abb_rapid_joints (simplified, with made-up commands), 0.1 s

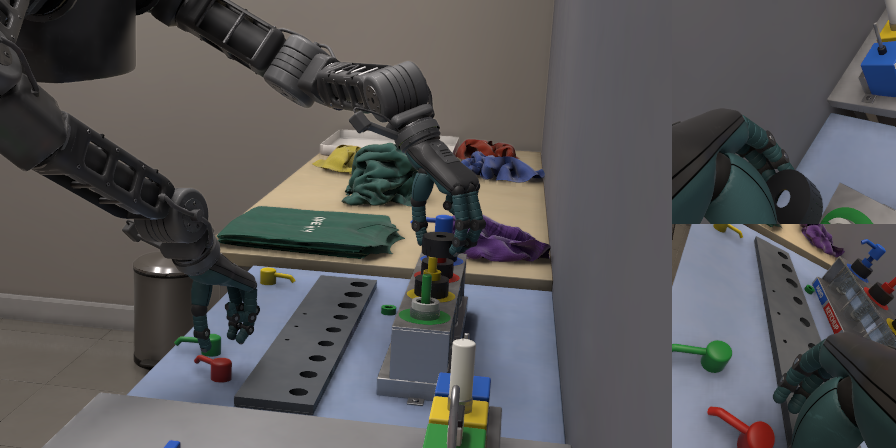R joints 48 71 -100 122 37 -22 13, 318 -192 63, 0 0 -100, 50 87 0, 43, tips 15 18 124, 24 76 125, 6 76 126, -10 40 66. L joints 61 0 -71 65 36 -62 33, 615 -133 216, 0 1 -100, -87 50 0, 44, tips 15 -17 124, 24 -76 125, 6 -75 125, -10 -43 56. Torso joints 461. Base. Camera 712 -1510 559, -17 96 -23, 98 19 4
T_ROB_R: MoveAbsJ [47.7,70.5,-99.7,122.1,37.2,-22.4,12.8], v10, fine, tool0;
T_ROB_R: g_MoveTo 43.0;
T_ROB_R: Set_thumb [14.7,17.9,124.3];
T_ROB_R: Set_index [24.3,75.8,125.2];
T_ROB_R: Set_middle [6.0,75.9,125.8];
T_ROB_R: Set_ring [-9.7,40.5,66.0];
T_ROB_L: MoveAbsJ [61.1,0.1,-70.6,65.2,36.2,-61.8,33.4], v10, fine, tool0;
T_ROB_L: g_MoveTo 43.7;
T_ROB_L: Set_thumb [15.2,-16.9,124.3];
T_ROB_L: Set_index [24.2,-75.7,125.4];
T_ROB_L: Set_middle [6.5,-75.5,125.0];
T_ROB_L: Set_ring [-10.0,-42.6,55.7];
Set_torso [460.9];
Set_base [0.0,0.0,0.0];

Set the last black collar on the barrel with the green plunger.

T_ROB_R: MoveAbsJ [47.6,70.6,-99.7,122.2,37.1,-22.4,12.9], v10, fine, tool0;
T_ROB_R: g_MoveTo 43.3;
T_ROB_R: Set_thumb [14.8,17.1,124.2];
T_ROB_R: Set_middle [6.0,75.9,125.7];
T_ROB_R: Set_ring [-9.7,40.5,66.1];
T_ROB_L: MoveAbsJ [60.2,0.7,-71.0,66.5,35.4,-61.7,34.3], v60, fine, tool0;
T_ROB_L: g_MoveTo 28.9;
T_ROB_L: Set_thumb [16.2,-37.3,120.1];
T_ROB_L: Set_index [22.8,-65.0,123.4];
T_ROB_L: Set_middle [6.2,-64.6,121.9];
T_ROB_L: Set_ring [-10.0,-42.7,55.7];
Set_base [0.0,-0.1,0.0];
